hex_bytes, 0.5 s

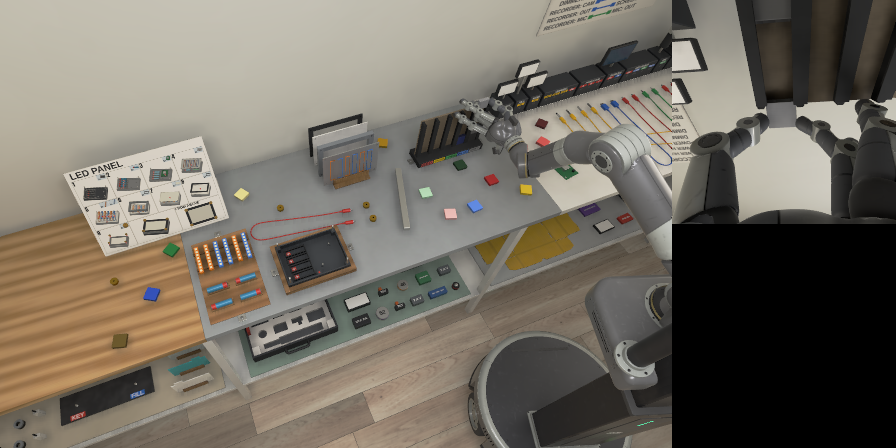R 521 1116 1217, -35 -5 93, -93 -11 -36, 36, tips 0 -32 176, 30 100 174, 0 26 178, -30 101 174. Base. Camera 1334, 0 84 54, 100 0 0

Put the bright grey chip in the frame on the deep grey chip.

8317FA7FF800800800C758007C980A800800800800849816800800800800800800
